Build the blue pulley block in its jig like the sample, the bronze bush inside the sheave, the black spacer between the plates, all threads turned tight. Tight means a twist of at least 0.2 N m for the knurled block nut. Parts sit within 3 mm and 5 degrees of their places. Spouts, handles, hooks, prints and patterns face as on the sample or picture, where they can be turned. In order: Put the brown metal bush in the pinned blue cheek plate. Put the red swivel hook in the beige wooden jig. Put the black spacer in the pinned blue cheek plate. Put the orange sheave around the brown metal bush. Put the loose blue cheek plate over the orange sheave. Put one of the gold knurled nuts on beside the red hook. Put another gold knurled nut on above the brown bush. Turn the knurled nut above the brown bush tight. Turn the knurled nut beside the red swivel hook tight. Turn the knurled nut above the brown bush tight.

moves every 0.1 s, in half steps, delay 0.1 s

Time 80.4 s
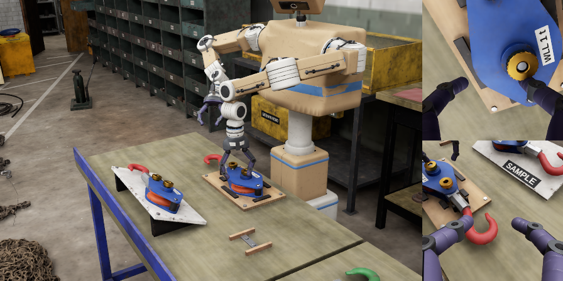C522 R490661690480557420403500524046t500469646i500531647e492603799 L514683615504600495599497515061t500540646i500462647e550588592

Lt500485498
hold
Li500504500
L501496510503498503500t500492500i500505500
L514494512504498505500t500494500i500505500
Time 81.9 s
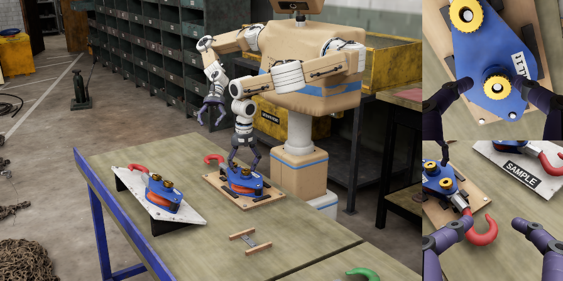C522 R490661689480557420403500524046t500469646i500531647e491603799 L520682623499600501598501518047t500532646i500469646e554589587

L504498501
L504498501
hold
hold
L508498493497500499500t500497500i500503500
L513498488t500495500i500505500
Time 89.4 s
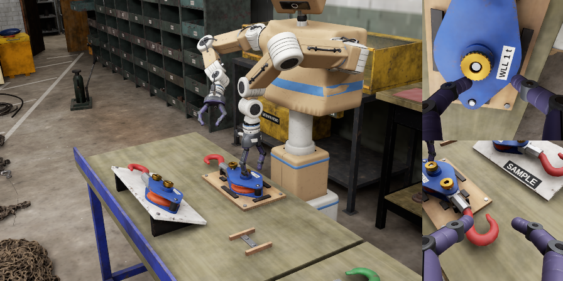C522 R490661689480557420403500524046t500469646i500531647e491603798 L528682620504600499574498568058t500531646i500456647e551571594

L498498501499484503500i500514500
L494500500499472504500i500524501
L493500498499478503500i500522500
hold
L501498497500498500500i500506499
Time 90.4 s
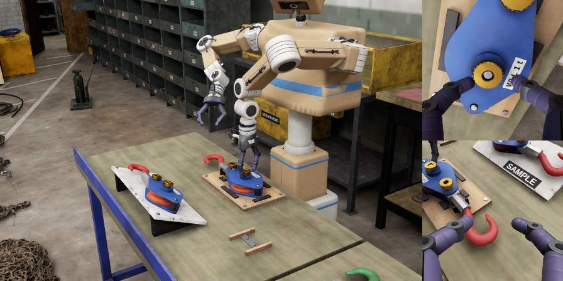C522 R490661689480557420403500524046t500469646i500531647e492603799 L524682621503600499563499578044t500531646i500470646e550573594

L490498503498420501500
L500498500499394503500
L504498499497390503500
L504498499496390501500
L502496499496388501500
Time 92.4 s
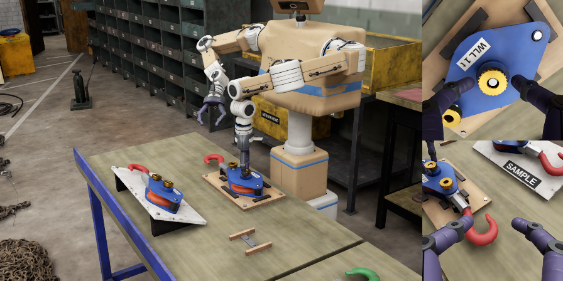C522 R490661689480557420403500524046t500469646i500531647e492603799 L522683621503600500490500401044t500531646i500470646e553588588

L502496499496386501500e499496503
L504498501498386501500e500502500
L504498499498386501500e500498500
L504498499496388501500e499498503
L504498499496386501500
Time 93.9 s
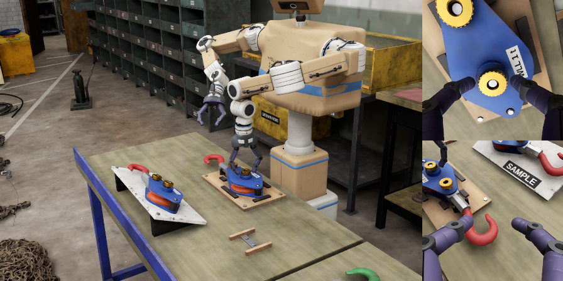C522 R490661689480557420403500524046t500469646i500531647e492603799 L522682621503600499599497514040t500528646i500472646e553589588

Lt500495500i500504500
Lt500495500i500504500
L502498499500508500500t500495500i500504500
L502498499500544500500t500497499i500503499e494486508
L502498499502584499500t500492497i500511497
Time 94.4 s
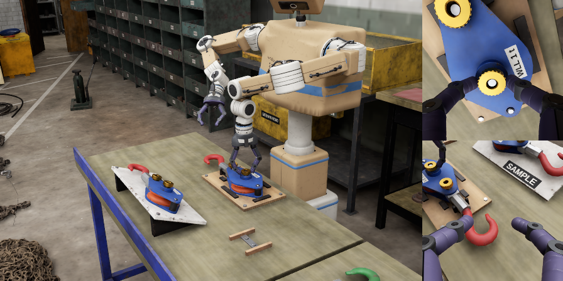C522 R490661689480557420403500524046t500469646i500531647e492603799 L522682621503600499599497512031t500523647i500476647e553589587

L502498499504606501500t500487495i500519494
L504498499504610501500t500485494i500520493
L503498495502614499500e492474509
L500498494502614499500
L499496496502616499500
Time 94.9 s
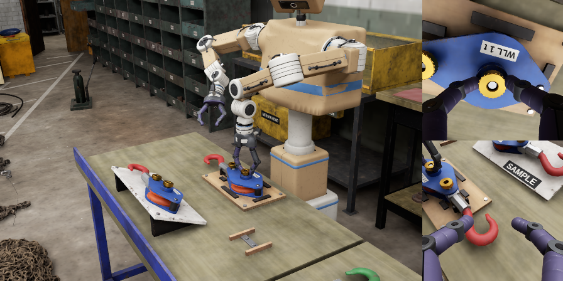C522 R490661689480557420403500524046t500469646i500531647e491603798 L523682622503600499567497425027t500522645i500478646e552584589

L497496497504614501500
L497498497504616501500e495476510
L497498499504618501500
L499496503503616501500
L503496501502614499500
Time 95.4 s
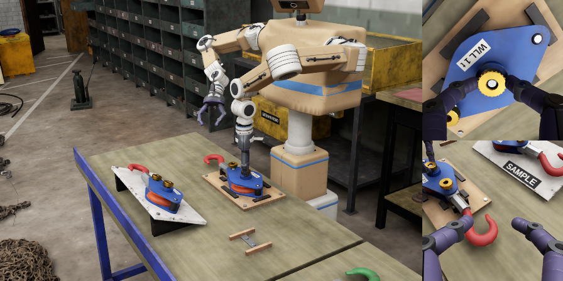C522 R490661689480557420403500524046t500469646i500531647e491603799 L522682621502600500473500404028t500522645i500477646e551578591

L508498500502614499500
L510498499504614499500e499492504
L510498497501616497500e499504503
L506498498504618499500e500502500
L503498503504618499500e499504498
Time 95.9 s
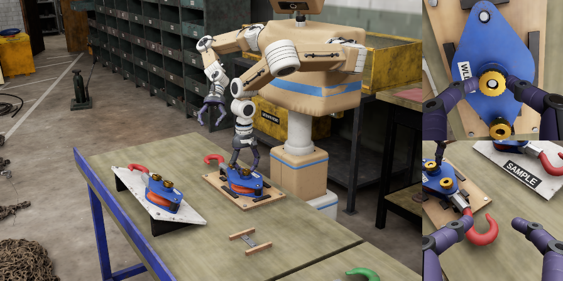C522 R490661689480557420403500524046t500469646i500531647e491604799 L522682621503600499405502469028t500522645i500478646e550576593

L503498503504614499500
L504498507504616499500e499502503
L505498511504616499500e497500505
L508498512504616499500e498506501
L510498512506616498500e499506498
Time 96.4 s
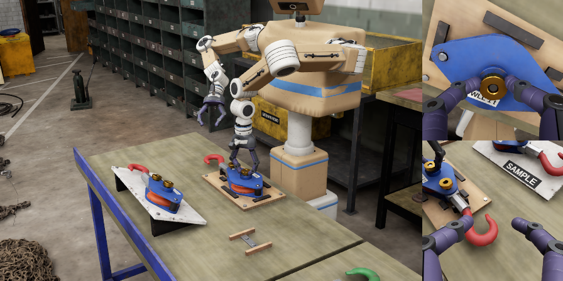C522 R490661689480557420403500524046t500469646i500531647e492604799 L521682620502600498422503563025t500522645i500480646e550575593

L511498509504616499500e499502503
L513500507503618497500e499502503
L511498503503614497500e499504498
L506498500504608499500e497498505
L499500498503572501500
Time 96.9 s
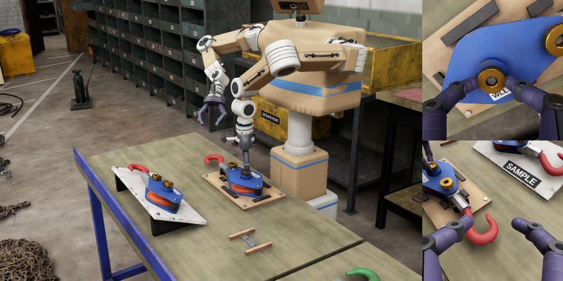C522 R490660690480557420403500524046t500469646i500531647e492603799 L523682622503600499510501599027t500521645i500477646e550576593

L496500499503532501500
hold
hold
L496498501t500485495i500523491
L496498501500506500500t500482493i500527489
L496498501501532502500t500481493i500528488
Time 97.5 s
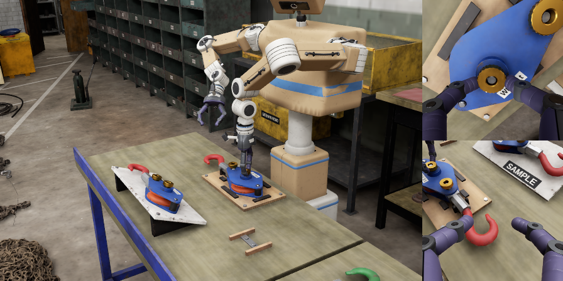C522 R490661689480557420403500524046t500469646i500531647e491603799 L523682621503600499532499595027t500521645i500478646e550575594

L496498501501560502500
L497498503503576501500
L497498503503576501500
L501498502502550499500
hold
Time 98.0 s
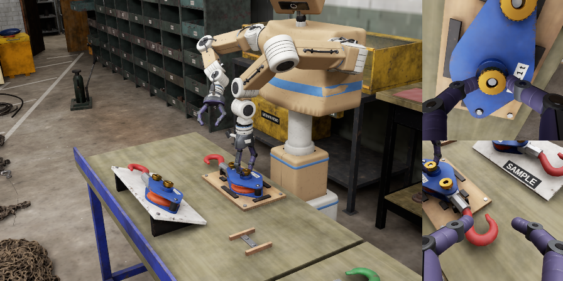C522 R490661689480557420403500524046t500469646i500531647e491603799 L522682621503600499571499570027t500522646i500478646e549572596

hold
L499498504501504502500
hold
hold
L503498501500500500500
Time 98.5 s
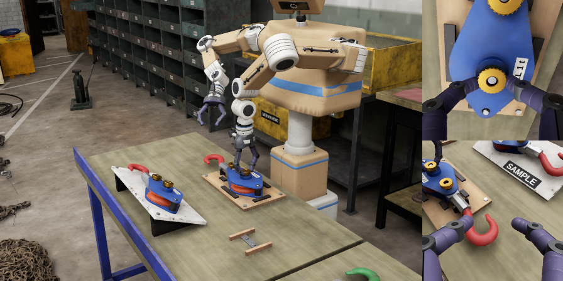C522 R490661689480557420403500524046t500469646i500531647e491603799 L523682621503600499577499564027t500522646i500478646e549572596

hold
hold
hold
L504498499500500500500
hold
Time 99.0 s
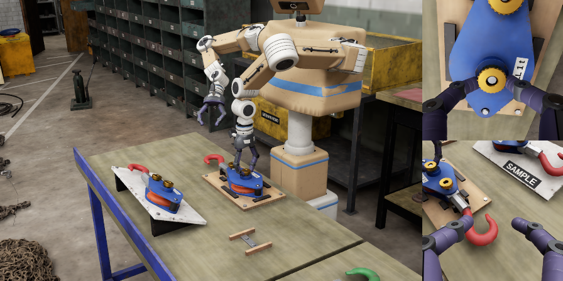C522 R490661689480557420403500524046t500469646i500531647e492603799 L523682621503600498576499565026t500521645i500478646e549572596

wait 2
Li500526489
Lt500491497i500513496
Lt500501500i500500501
Lt500502500i500498500
Lt500504500i500496500
Lt500506500i500494500
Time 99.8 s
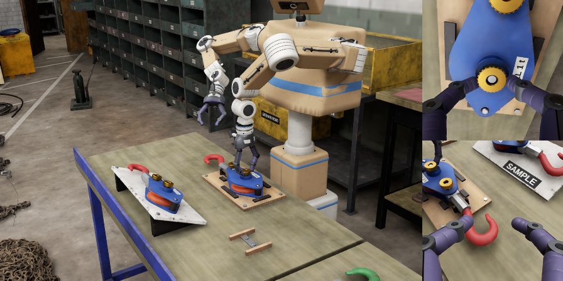C522 R490661689480557420403500524046t500469646i500531647e491603799 L523682620503600498576499565031t500524646i500476646e549572596

Lt500506500i500493500
Li500496500
hold
L501498502501476502500
L497498505501432502500
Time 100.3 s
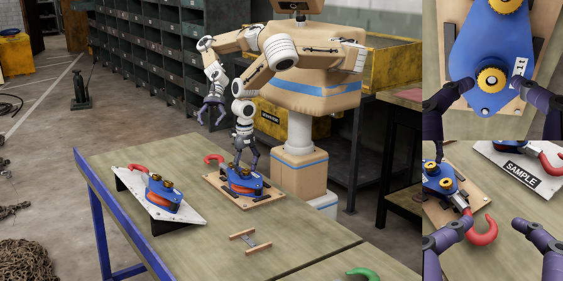C522 R490661689480557420403500524046t500469646i500531647e491603799 L523682621503600498576498565043t500530646i500470646e549572596

L499498504499398503500
L503498501496388501500
L502498499496384501500
L502496499496382501500
L504498499496384501500
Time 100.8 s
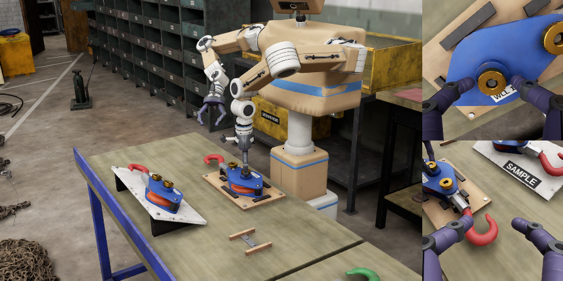C522 R490661689480557420403500524046t500469646i500531647e491603799 L522682621503600499496501600043t500530646i500470646e550577593

L504498499496382501500
L502498499496384501500
L503498501496386501500e501516496
L504498501496382501500
L504498499496384501500
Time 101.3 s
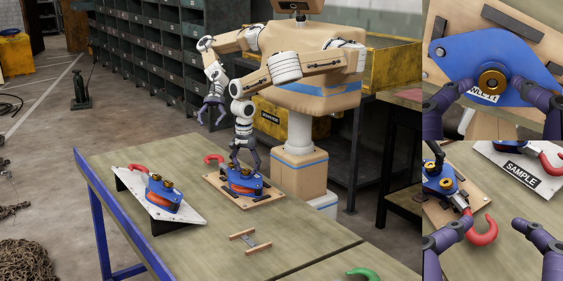C522 R490661689480557420403500524046t500469646i500531647e492603799 L522682622503600499413503549043t500530646i500470646e552583590

L502498499496384501500
L502498499496386501500
L504498499496386501500
L504498499498384501500e501506497
L504498499496382501500
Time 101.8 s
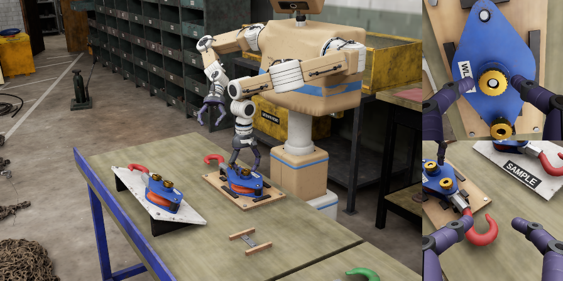C522 R490661689480557420403500524046t500469646i500531647e492603799 L522682621503600499413502450043t500530646i500470646e553588588

L502496499496386501500e497500503
L503498501496386501500e501500502
L502498499497382503500e497490503
L504498499496384501500
L504496499498382501500e498500501
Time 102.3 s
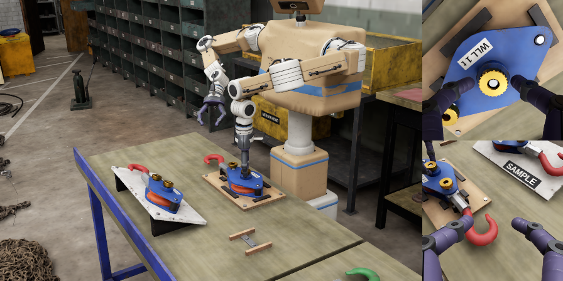C522 R490661689480557420403500524046t500469646i500531647e492603799 L522682621502600499497499400043t500530646i500470646e553588588

L504498499498382501500e500500500
L504498499496384501500
L502498499496384501500e499500503
L502498499496382501500
L502496499497386503500e500498500
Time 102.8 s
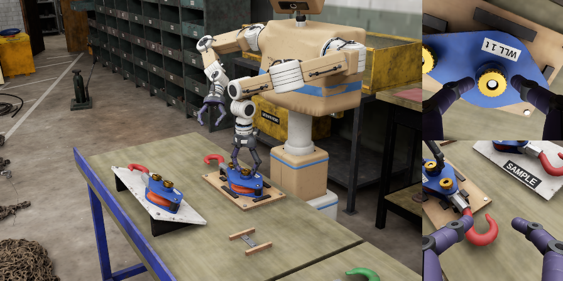C522 R490661689480557420403500524046t500469646i500531647e492603799 L522682621503600499584497445043t500530646i500470646e553589588

L504498501499382503500e501498497
L504496499499414503500
L504498499500456500500
L504498499500488500500
hold
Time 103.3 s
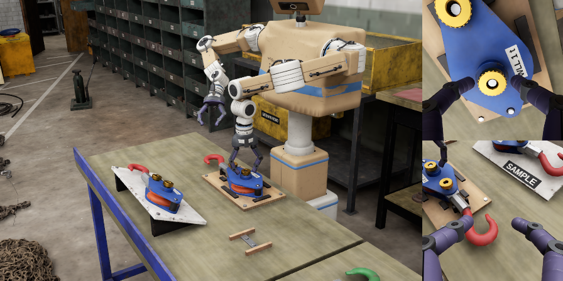C522 R490661689480557420403500524046t500469646i500531647e491604799 L522682621502600499599498513043t500530646i500470646e553588587

hold
hold
hold
L502498499
L500498500
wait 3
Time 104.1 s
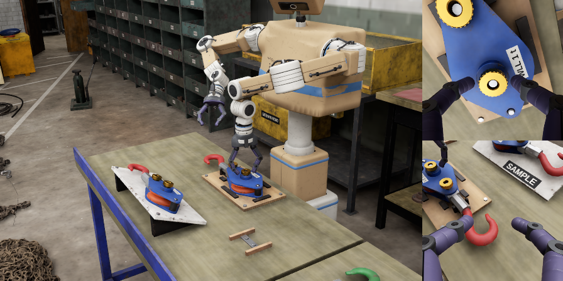C522 R490661689480557420403500524046t500469646i500531647e491604799 L522682622503600499599498513043t500530646i500470646e553589588

L504496499t500496500i500504500
L504494499
L504494499t500496500i500504500
Lt500496500i500504500
Lt500496500i500504500
Lt500496500i500504500
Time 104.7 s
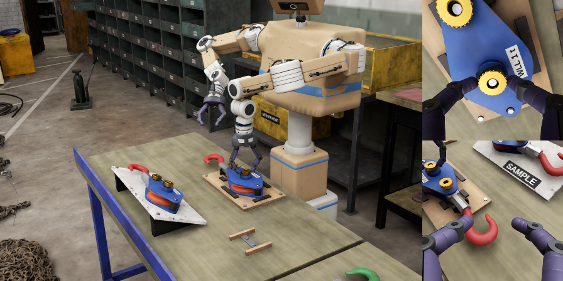C522 R490661689480557420403500524046t500469646i500531647e491604799 L522682621503600499599498513033t500525646i500475646e553588587

Lt500501500i500504500
L504498499500508500500t500493498i500509497
L504498499500544500500t500485495i500520493
L504498499502586499500t500479492i500529488
L502498499504610499500i500528488e492478509
L503498501504616499500t500480492i500529487
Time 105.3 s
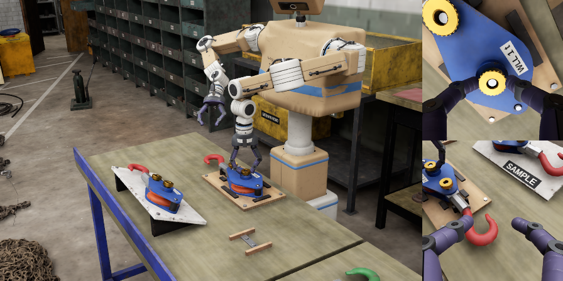C522 R490661689480557420403500524046t500469646i500531647e491604799 L522682621503600499599497485028t500522645i500478646e553587588

L501496497502612499500i500529488
L501498497504616499500
L502498499504618499500e492476515
L499498498503616501500
L504498501504618499500
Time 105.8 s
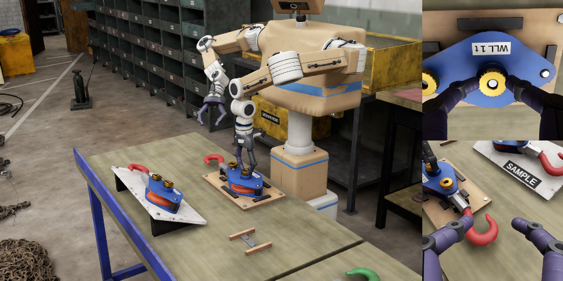C522 R490661689480557420403500524046t500469646i500531647e491603799 L522682621503600499542498409027t500522646i500478646e551582590

L506496500504618499500
L504498501504618499500e493474517
L506498500503618501500
L501498502503616501500e496492508
L502498499504618499500
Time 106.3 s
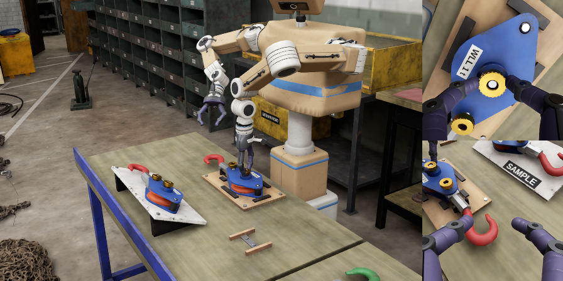C522 R490661689480557420403500524046t500469646i500531647e491603799 L522682621502600499446501416027t500522645i500478646e550576593

L501498502504618499500e499506498
L503498501502614499500
L502498506504618501500e499502503
L503498503504618499500e500504500
L504498505504616499500e500504500
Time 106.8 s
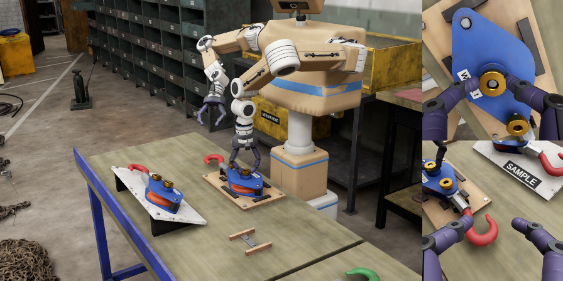C522 R490661689480557420403500524046t500469646i500531647e492603799 L522682621502600499400502500027t500522645i500479646e550575594

L505498511506618498500e498506501
L507496510504618499500e497500505
L510498512504616499500e499500503
L511498507504618499500e497502505
L513498507505618496500e499506498
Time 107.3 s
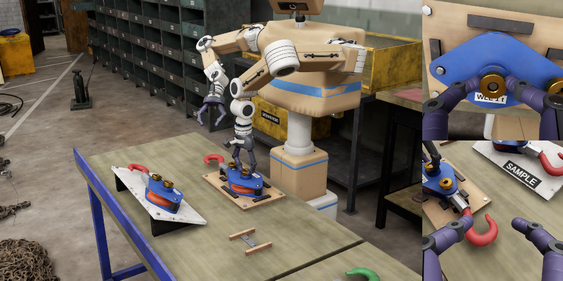C522 R490661689480557420403500524046t500469646i500531647e492604799 L521682620501600498445502584026t500522645i500479646e550575593

L511498503503618497500e498504501
L506498500504614499500e496494508
L506500500504618499500
L502498499504610499500
L500498500503572501500
